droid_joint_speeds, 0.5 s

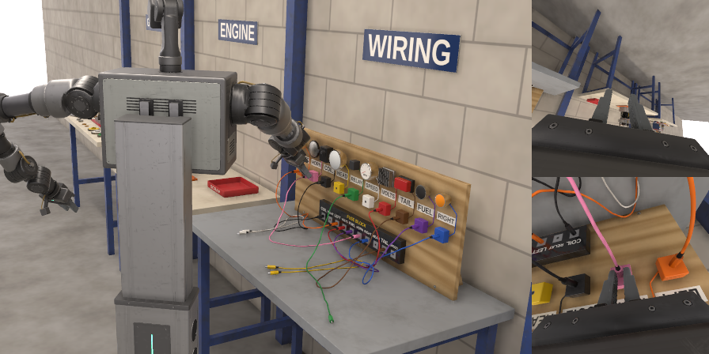R joints 61 13 -48 35 -22 -70 100, 778 -358 211, 38 -52 -76, 81 59 0, 12. L joints 19 84 -84 110 20 -14 70, 383 487 137, 69 -18 -71, 26 97 0, 30. Torso joints 936. Base. Camera -1596 -483 865, 95 12 -27, 13 -99 3

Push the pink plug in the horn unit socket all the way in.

[0.09, -0.07, -0.03, -0.30, 0.10, 0.18, -0.12, 1.00, 0.01, -0.01, 0.01, 0.00, -0.02, -0.02, 0.00, 0.73, 0.000, 0.000, 0.000, 0.000]
